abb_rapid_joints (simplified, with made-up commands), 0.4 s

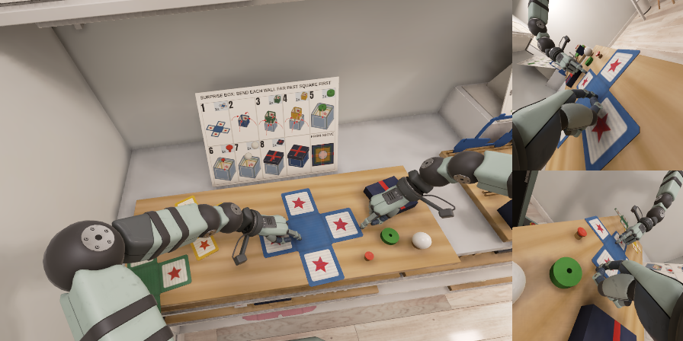R joints 116 47 40 96 28 -40 -125, 465 -214 30, 0 0 -100, -8 100 0, 0, tips 28 65 80, 24 89 103, 5 33 53, -8 31 49. L joints 113 33 35 106 0 -19 -97, 449 67 19, 1 -15 -99, -8 99 -15, 0, tips 28 -65 79, 25 -94 101, 4 -34 53, -9 -32 50. Torso joints 687. Base. Camera 165 133 715, 61 -4 -79, -12 -99 -5
T_ROB_R: MoveAbsJ [116.1,47.1,39.9,95.8,27.8,-39.8,-125.2], v10, fine, tool0;
T_ROB_R: g_MoveTo 0.0;
T_ROB_R: Set_thumb [27.9,65.2,79.6];
T_ROB_R: Set_index [24.1,88.6,103.4];
T_ROB_R: Set_middle [5.0,33.4,53.4];
T_ROB_R: Set_ring [-8.4,31.3,49.2];
T_ROB_L: MoveAbsJ [113.3,33.2,35.3,106.4,-0.1,-18.9,-97.1], v10, fine, tool0;
T_ROB_L: g_MoveTo 0.0;
T_ROB_L: Set_thumb [27.8,-65.5,79.3];
T_ROB_L: Set_index [24.7,-93.6,101.0];
T_ROB_L: Set_middle [4.2,-34.2,53.3];
T_ROB_L: Set_ring [-8.6,-31.7,49.6];
Set_torso [687.2];
Set_base [0.0,0.0,0.0];

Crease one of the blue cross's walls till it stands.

T_ROB_R: MoveAbsJ [117.8,48.9,40.9,96.4,27.3,-42.6,-124.2], v50, fine, tool0;
T_ROB_R: Set_index [24.4,94.6,101.1];
T_ROB_R: Set_middle [5.0,33.5,54.2];
T_ROB_R: Set_ring [-8.4,31.2,49.8];
T_ROB_L: MoveAbsJ [113.3,32.3,35.1,106.3,0.7,-18.4,-97.1], v10, fine, tool0;
T_ROB_L: Set_thumb [27.6,-65.5,79.7];
T_ROB_L: Set_index [23.7,-89.2,103.4];
T_ROB_L: Set_middle [4.2,-34.2,53.2];
T_ROB_L: Set_ring [-8.5,-31.1,50.1];
Set_base [0.1,0.0,0.0];
